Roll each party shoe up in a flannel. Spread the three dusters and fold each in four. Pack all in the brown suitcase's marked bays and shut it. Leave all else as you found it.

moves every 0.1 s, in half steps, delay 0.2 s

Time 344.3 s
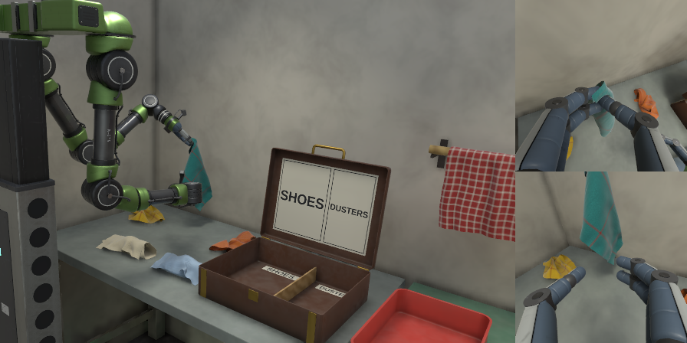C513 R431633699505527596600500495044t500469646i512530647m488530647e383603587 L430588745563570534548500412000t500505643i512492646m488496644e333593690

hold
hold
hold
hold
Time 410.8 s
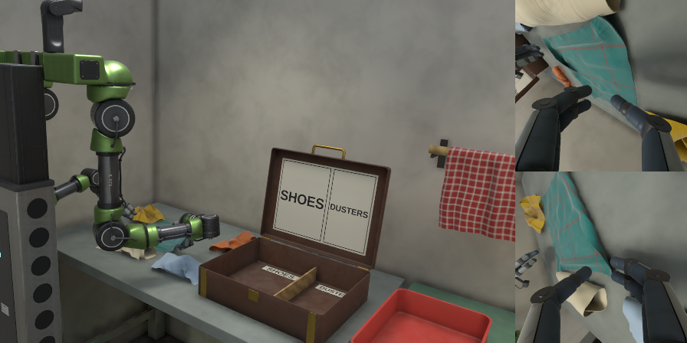C513 R431673668459575552560565453027t500478645i512521647m488522646e387639592 L370668718579562497458557570027t500522645i512479647m488479646e286635636

R508474499506508489500 L510490513475460493500
R508472499505508486500 L510488510475460493500
R507472501505508486500 L510488510473462492500
R506472502504506485500 L511488509473462492500
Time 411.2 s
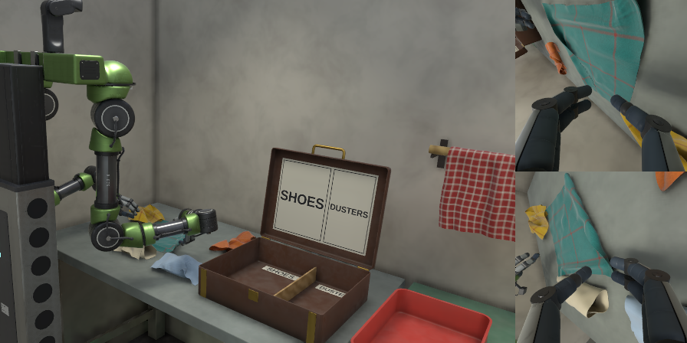C513 R432669668467576556562562452027t500478645i512521647m488522646e384638591 L372666720580559507446568549027t500522645i512479647m488479646e286635639

R504474505503506487500 L511488509473462492500
R503474510501506486500 L512488507473462492500
R500476513499504484500 L514486505473462489500
R498476516498504483500 L514486505473462489500
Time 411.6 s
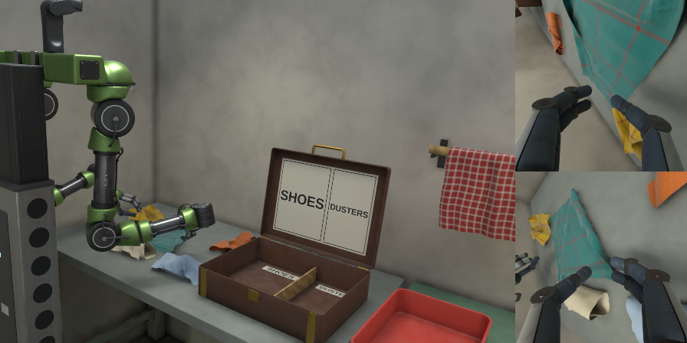C513 R434664668476577559565558451027t500478645i512521647m488522646e381638590 L374665722580557517440577524027t500522645i512479647m488479646e288636642

R497480518497502485500 L513488503474462488500
R494482521497502485500 L513488503474464488500
R494482521495500486500 L513486500473464486500
R493482522495500486500 L514486501473464486500
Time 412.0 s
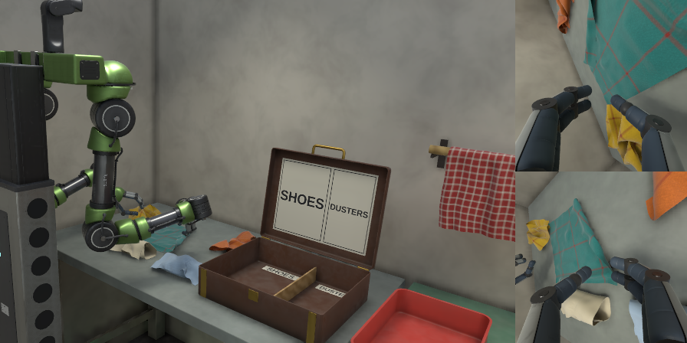C513 R434660671485580559569551448027t500478645i512521647m488522646e380638588 L376662724579556527443582498027t500522645i512479647m488479646e289637644

R493482522495500486500 L514486498473464486500
R493482522494502485500 L516488499474464485500
R493482522495502484500 L514488498474464485500
R493482522497502485500 L514486501474462485500
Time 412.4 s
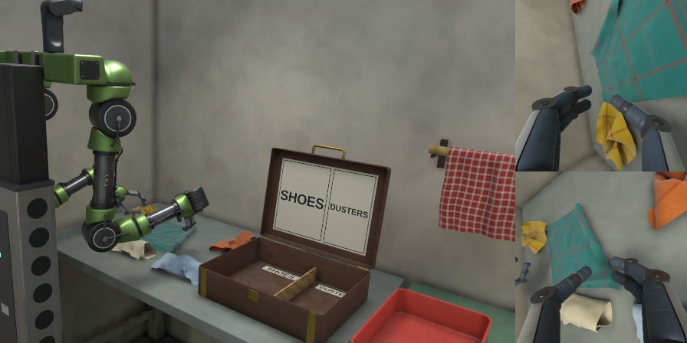C513 R433658675492582556573544447027t500478645i512521647m488522646e381638588 L379660724576554535453584472027t500522645i512479647m488479646e290637646

R491482521495500486500 L514486501473462486500
R493482519495500486500 L514486501473464486500
R494482521495500486500 L514486498474464488500
R493482522495502486500 L514486498474464488500
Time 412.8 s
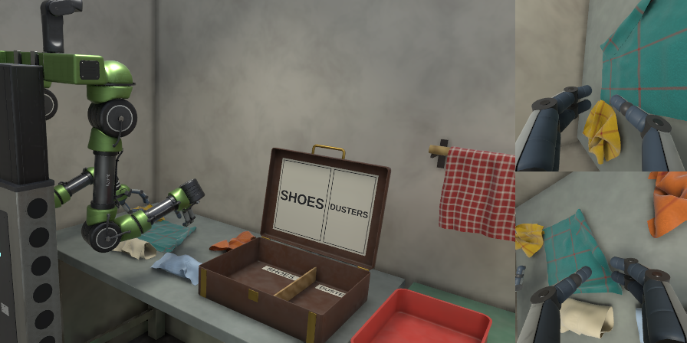C513 R433655679500585553576535445027t500478645i512521647m488522646e382638587 L381658725572554543469581450027t500522645i512479647m488479646e291638648

R493482522495500484500 L514486498474462488500
R493482522495500484500 L513486500473462486500
R493482522494500485500 L513484500471464488500
R493482522495502486500 L511484499473464489500
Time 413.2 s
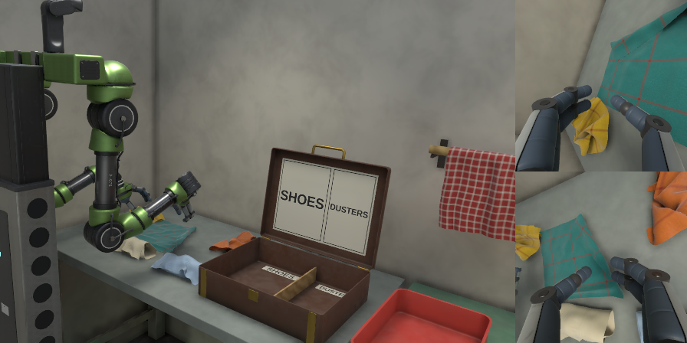C513 R432652683507586551578527444027t500478645i512521647m488522646e384638588 L384656725566556550488573433027t500522645i512479647m488479646e293638650

R493482522495502486500 L511484499472464491500
R494482521497500485500 L511484499472462491500
R494482521497500485500 L511482499472462491500
R493484522495500486500 L510484497471464492500
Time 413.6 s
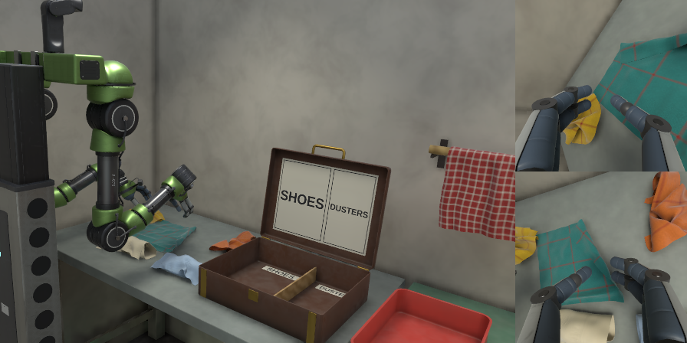C513 R431649687515587548580518442027t500478645i512521647m488522646e387639589 L386654725558561554509561421027t500522645i512479647m488479646e294638652

R493484522495502486500 L510484497472464494500
R493482522494502485500 L510484497472464494500
R493484519495500486500 L508484499471464495500
R492486517496500489500 L507482498469464494500
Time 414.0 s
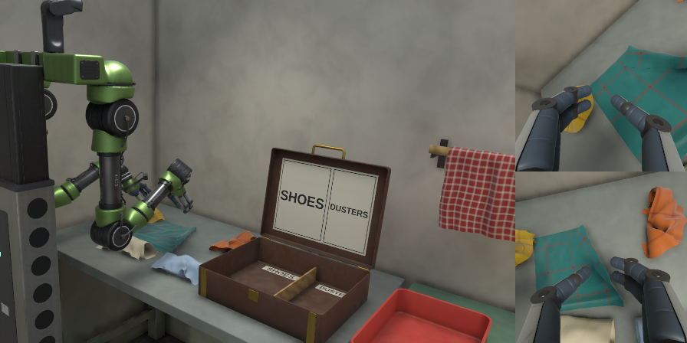C513 R430647691523586545581509442027t500478645i512521647m488522646e389639592 L388651725549568555530546416027t500522645i512479647m488479646e297639655

R494488511497500490500 L508482499469464494500
R497492508 L508484496469464494500
R499496502500500497500 L510484497469464494500
L507484498469464494500
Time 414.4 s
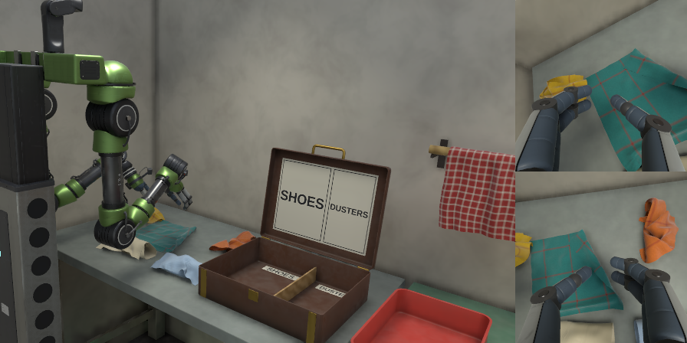C513 R430644694529586543581501441027t500478645i512521647m488522646e391639594 L389649725539576551549530418027t500522645i512479647m488479646e301639659

L508482499471464495500
L508484499471464495500
L508484499471466495500
L506488499475470496500
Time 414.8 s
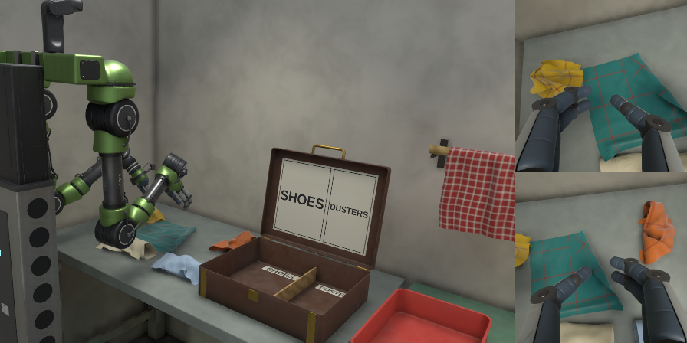C513 R430644695531585542581500441027t500478645i512521647m488522646e391639595 L391646725531584544567513427027t500522645i512479647m488479646e305639662

L503490500482478497500
L501494498
L498496499496496499500
hold
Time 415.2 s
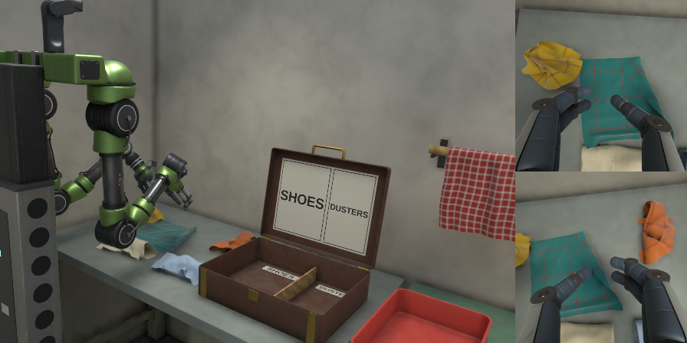C513 R430644695530585542581500441027t500478645i512521647m488522646e391639595 L392644725526590536580501440027t500522645i512479647m488479646e309638666

L498498499
hold
hold
hold
R497500500
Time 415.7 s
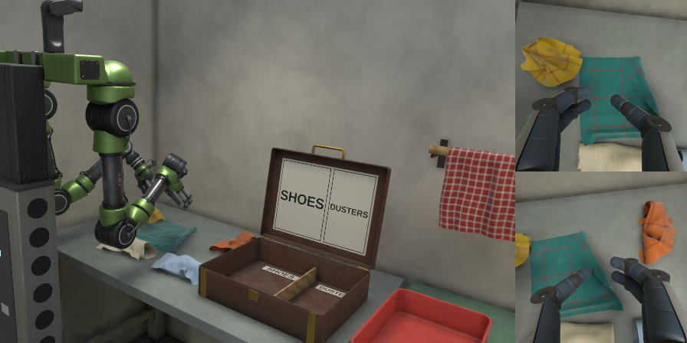C513 R430644695530585542581500441027t500478645i512521647m488522646e391639595 L392644725525590535581500441027t500522645i512479647m488479646e309638666

hold
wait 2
R498504509498500503500 L497508500499500502500
R494512521495498509500 L496518502495500504500
R492524539492498514500 L494532505489500507500
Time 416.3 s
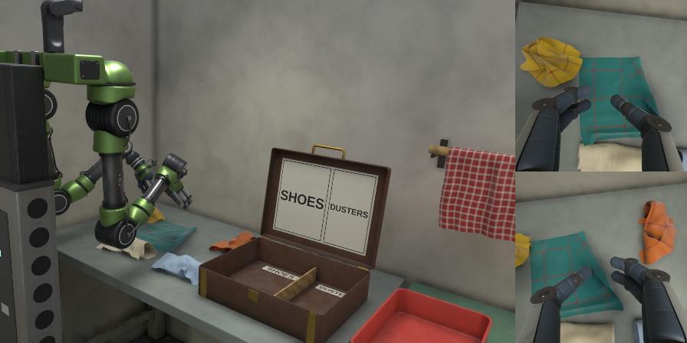C513 R429644695530585542581500441027t500478645i512521647m488522646e391639595 L392644725526590535581500441027t500522645i512479647m488479646e309638666

R491534551490498520500 L493540509487498510500
R490540558488498521500 L491546511486498512500
R488540561487496523500 L491548511484500511500
R486538560487496523500 L490550510484500511500
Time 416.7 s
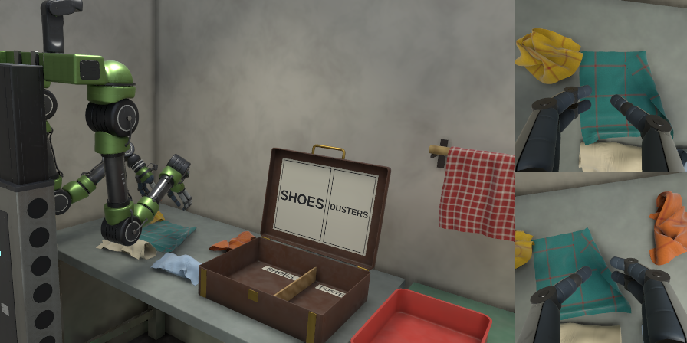C513 R428649702522590538581504442027t500478645i512521647m488522646e394638601 L391650726521593529581500442027t500522645i512479647m488479646e310638667

R486538560487496523500 L490550510484500511500
R489540560487496523500 L490550510486500512500
R489540560487496523500 L491548508484500511500
R489540560487498523500 L491550508484500511500
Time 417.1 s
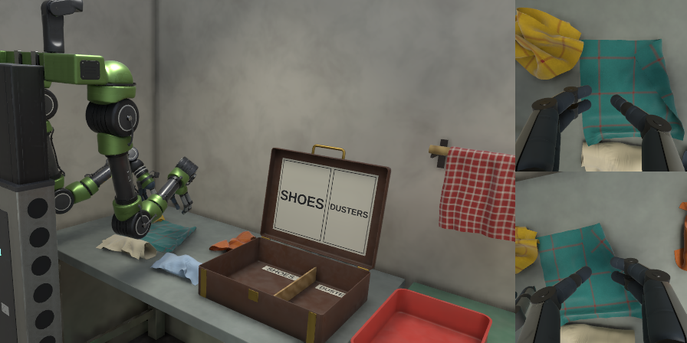C513 R426656713509595531582511443027t500478645i512521647m488522646e399637612 L389659728515597520581500442027t500522645i512479647m488479646e311638669

R489540560487498523500 L490550510484500511500
R488540561487498523500 L490550510486500512500
R488542559487496523500 L491550508487500510500
R489546557488496521500 L492550507487500510500
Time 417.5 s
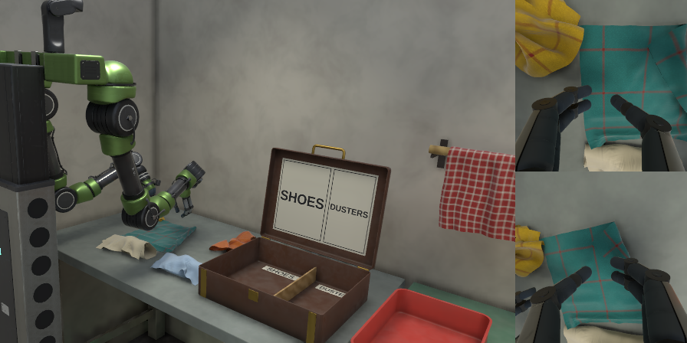C513 R424664723495597523580518443027t500478645i512521647m488522646e404633623 L388668729508599511581500442027t500522645i512479647m488479646e313637672

R491550548491498518500 L494550505489500507500
R493558535493498512500 L495550504492500507500
R495564519497500508500 L496550502494500505500
R497558508 L497542500495500504500
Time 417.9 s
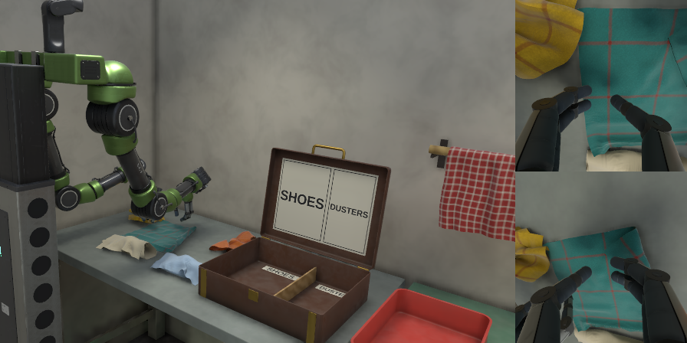C513 R422672733482597516579524443027t500478645i512521647m488522646e409628634 L387677731503600503581500442027t500522645i512479647m488479646e315636674

R499546502 L497532500
R498526499500500500500 L498518499499500502500
R500512497
hold
